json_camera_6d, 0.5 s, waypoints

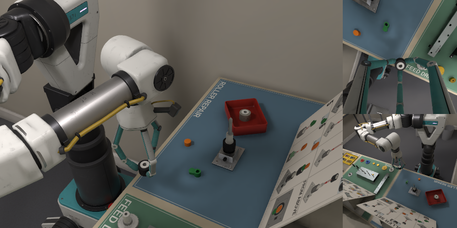R -62 125 829, 7 78 62, -54 55 -63, 28, tips 0 -19 199, 18 11 199, -18 11 199. Camera 1476, -7 -78 -62
{"arm": {"position": [-0.062, 0.125, 0.829], "rotation": [0.836, 0.295, -0.463, -0.544, 0.554, -0.630], "gripper": 0.028, "thumb": [0.000, -0.019, 0.199], "index": [0.018, 0.011, 0.199], "middle": [-0.018, 0.011, 0.199]}}

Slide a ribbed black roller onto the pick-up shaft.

{"arm": {"position": [-0.034, 0.076, 0.808], "rotation": [0.997, -0.078, -0.012, 0.040, 0.624, -0.780], "gripper": 0.014, "thumb": [0.000, -0.010, 0.196], "index": [0.005, 0.002, 0.195], "middle": [-0.005, 0.003, 0.195]}}
